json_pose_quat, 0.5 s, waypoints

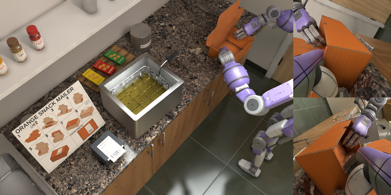R 507 -106 967, 58 5 -81, 0 100 6, 33, tips 16 27 123, 20 75 125, 4 74 124, -13 71 122. L 511 111 932, 59 -3 -81, 0 100 -3, 7, tips 12 -37 123, 21 -59 124, 4 -57 125, -12 -58 122. Base. Camera 24 1225 2234, 38 -40 -83, -73 -68 -1
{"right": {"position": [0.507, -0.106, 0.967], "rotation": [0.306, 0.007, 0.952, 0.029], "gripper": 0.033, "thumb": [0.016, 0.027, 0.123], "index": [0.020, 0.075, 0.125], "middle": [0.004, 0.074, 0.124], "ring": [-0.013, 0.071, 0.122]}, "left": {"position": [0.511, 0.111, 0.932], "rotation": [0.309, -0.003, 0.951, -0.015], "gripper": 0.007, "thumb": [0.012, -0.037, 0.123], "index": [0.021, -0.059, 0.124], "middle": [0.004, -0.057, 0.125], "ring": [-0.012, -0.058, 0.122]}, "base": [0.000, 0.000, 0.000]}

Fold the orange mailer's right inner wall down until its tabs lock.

{"right": {"position": [0.509, -0.112, 0.943], "rotation": [0.318, 0.011, 0.948, 0.014], "gripper": 0.024, "thumb": [0.015, 0.032, 0.123], "index": [0.021, 0.069, 0.125], "middle": [0.004, 0.072, 0.124], "ring": [-0.013, 0.069, 0.122]}, "left": {"position": [0.511, 0.112, 0.925], "rotation": [0.315, 0.000, 0.949, -0.016], "gripper": 0.000, "thumb": [0.014, -0.046, 0.120], "middle": [0.004, -0.053, 0.124], "ring": [-0.013, -0.056, 0.121]}}
